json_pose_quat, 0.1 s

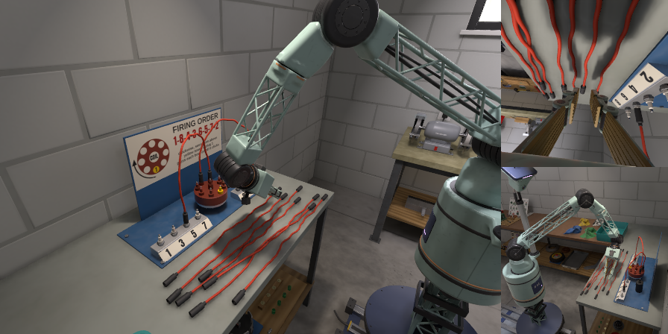R 683 252 73, -1 -76 -65, 100 -2 2, 27. Base. Camera 248 1042 661, 51 -73 -47, -81 -58 2
{"arm": {"position": [0.683, 0.252, 0.073], "rotation": [0.299, 0.651, 0.632, -0.296], "gripper": 0.027}, "base": [0.000, 0.000, 0.000]}

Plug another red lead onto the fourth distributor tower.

{"arm": {"position": [0.681, 0.246, 0.070], "rotation": [0.295, 0.650, 0.632, -0.303]}}
